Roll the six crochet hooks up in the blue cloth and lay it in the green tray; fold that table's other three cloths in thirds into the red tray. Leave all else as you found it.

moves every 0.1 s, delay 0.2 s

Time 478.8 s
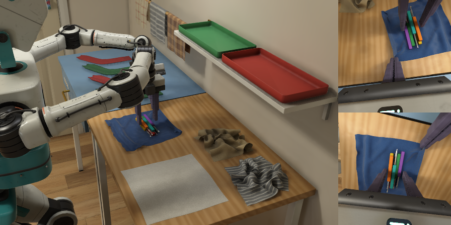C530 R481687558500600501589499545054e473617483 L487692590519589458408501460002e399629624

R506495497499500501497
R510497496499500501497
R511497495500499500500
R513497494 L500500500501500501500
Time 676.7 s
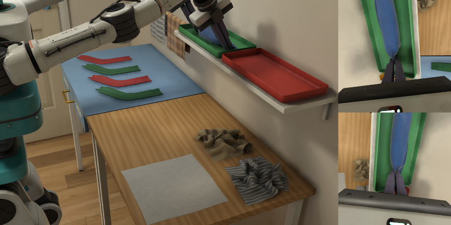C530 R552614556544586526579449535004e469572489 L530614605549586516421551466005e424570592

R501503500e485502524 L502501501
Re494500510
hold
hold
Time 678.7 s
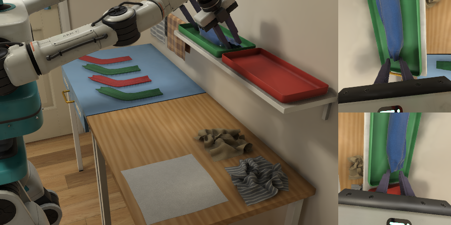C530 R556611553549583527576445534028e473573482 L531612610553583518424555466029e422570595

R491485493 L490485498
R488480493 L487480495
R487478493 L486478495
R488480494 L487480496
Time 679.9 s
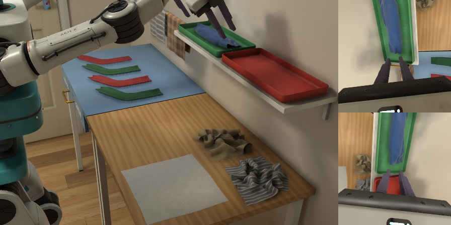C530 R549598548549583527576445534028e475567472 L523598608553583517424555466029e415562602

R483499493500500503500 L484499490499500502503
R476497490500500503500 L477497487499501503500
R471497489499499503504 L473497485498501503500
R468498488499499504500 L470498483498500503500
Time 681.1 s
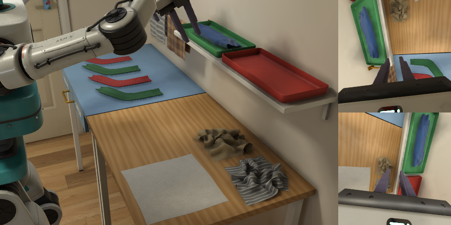C530 R516599535537590524582457537032e478567449 L492599589542590511417543464032e398556616

R468522488497500506500e500504487 L470521482497500506500
R469522488497500507500e500504489 L472522483498500506500
R471521489497500507500 L473522484498500507500
R474521489497500506500 L475521484497500507500
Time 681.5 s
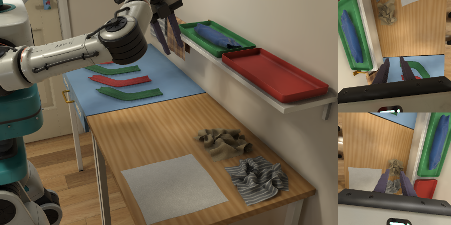C530 R502608529529593521586465538035e479569443 L479608581534594507414535462035e395557619

R476519490497500506500 L478518486497500506500
R480515492497500506500 L481515489497500506500
R484511494498500506500 L485512491498500506500
R491507497 L492507495
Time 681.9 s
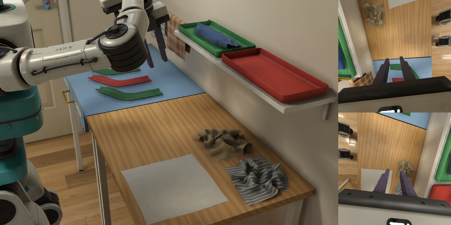C530 R491617524521596517589474539035e479572440 L469617575526597504412525461035e394559620

hold
hold
hold
B500500498
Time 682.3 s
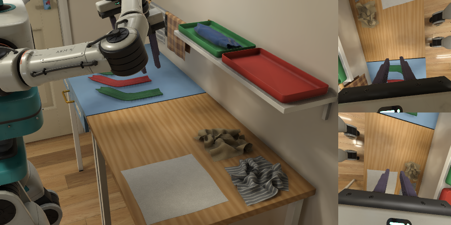C530 R488620523517597515589479539035e479573440 L466620573522598503411521461035e394560620

B499500493
B498500486
B497500478
R500500499 B497500470
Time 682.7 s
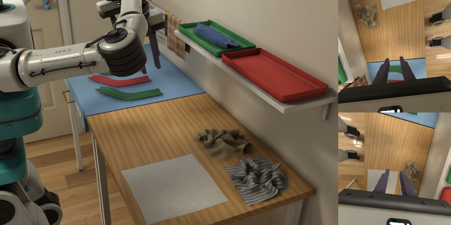C530 R488620520517597515590479537035e478573437 L467620571522598502410521462035e397560620

B496500463
R500500499 L501500499 B495500457
B494500451
B493501445
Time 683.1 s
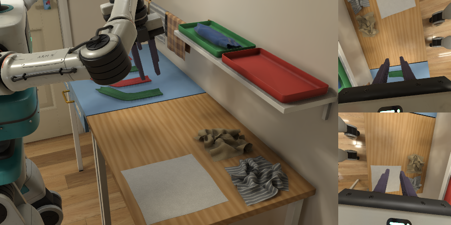C530 R488620506518597513594479527035e468573425 L473620559522598500406521473035e408560615

L500500500499501500500 B493501439
B493500434
R500500499 L500500499500500500500 B492500430
B491501427
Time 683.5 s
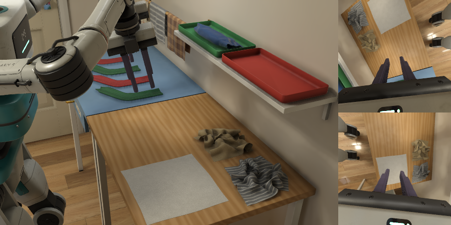C530 R484619483521597509597479509035e450573406 L479620537521598494403521491035e426560605

B491501424
B491501421
B491501419
B490500419
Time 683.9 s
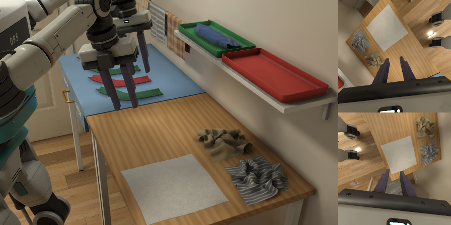C530 R472619455522597504597479486035e421573389 L480620509519598490403521514035e445560587

B490500419
B491501419
B491501420
R501500500500500501500 B491501422
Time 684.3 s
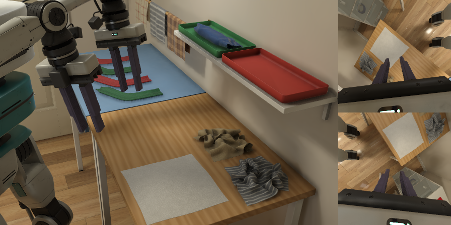C530 R453619429523597499590479462035e387573378 L475620479516598486410521538035e460560564

R500500500 B491500425
B491500429
B492501433
B493501437
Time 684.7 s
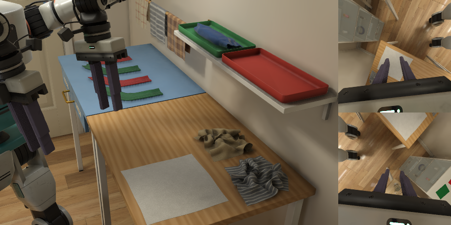C530 R431620410521598494579479442035e355573376 L463620454513598482421521558035e469560540

B494500442
B494500448
R500500500 L500500500 B494500454
B495500460
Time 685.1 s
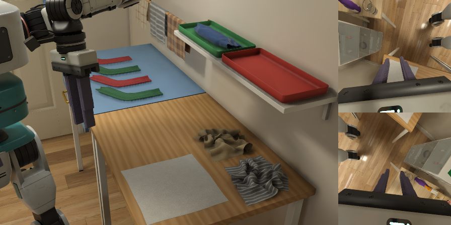C530 R410620399520598490567479429035e330573379 L450620437509598480433521571035e471560520

L501500501 B496500467
R501500500 B497500475
B498500482
R501500501 L501500501 B499500489
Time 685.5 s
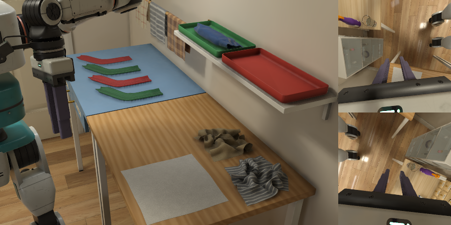C530 R398620395519598488559479422035e316573384 L442620428507598479441521578035e471560509

B501500496
B507500500
L500500500 B517500501
B528500500
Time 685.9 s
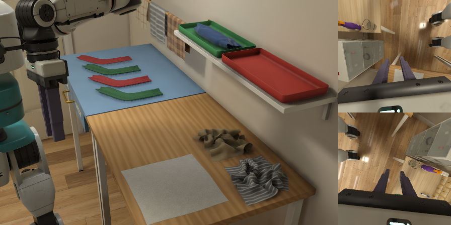C530 R396619394518598487558479421035e314573383 L441619426507598479442521579035e472560506

B538500500
B546500500
B553500500
B559500500
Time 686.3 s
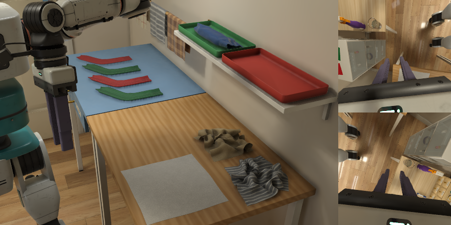C530 R406619381518598487558479421035e323573371 L450619413507598479442521579035e481560493

B563500500
B565500500
B565500500
B564500500
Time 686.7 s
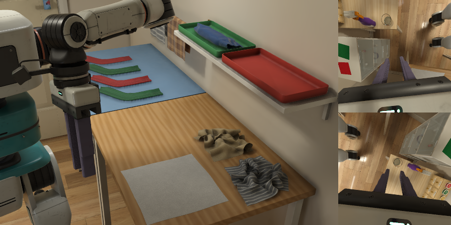C530 R422620358518598488558479421035e340573348 L467620391507598479442521579035e498560471

B561500500
B556500500
B549500500
B541500500
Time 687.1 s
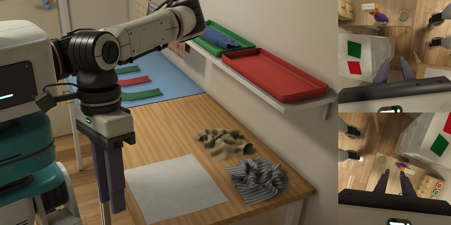C530 R439620336518598488558480421035e356573326 L483620369506598479442521579035e514560449

B533500500
B523500500
B512500500
B503500501
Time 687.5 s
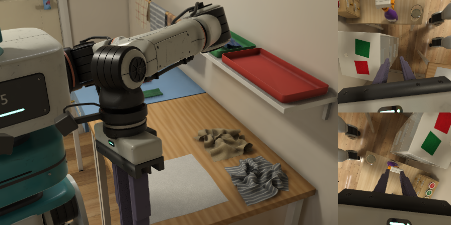C530 R448620324518598488558480421035e365573314 L492620356506598479442520579035e523560437

B500500506
B500500514
B501500522
B502500529
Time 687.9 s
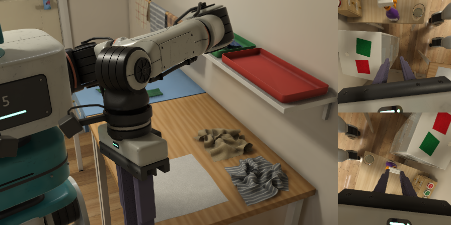C530 R450619325518598488560479422035e368573313 L494619358507598479441521578035e523560439

R501500500 L501500501 B503500536
B503500544
B503500550
R501500501 L500500501500499500500 B503500556
